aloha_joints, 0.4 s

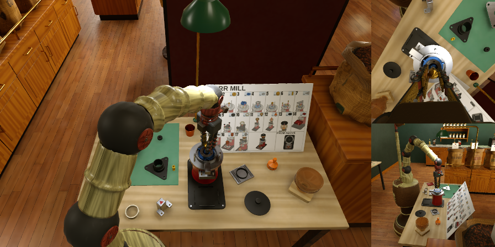R joints 62 7 25 91 0 56 -164, 292 -492 236, 0 -1 -100, 98 22 0, 25. Torso joints 144. Base. Camera -230 -119 1084, 59 -31 -75, -47 -88 -1
[1.082, 0.123, 0.433, 1.590, -0.003, 0.982, -2.870, 0.19, 0.144, 0.000, 0.000, 0.000]

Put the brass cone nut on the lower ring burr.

[1.079, 0.113, 0.443, 1.606, -0.004, 0.958, -2.866, 0.11, 0.144, 0.000, 0.000, 0.000]
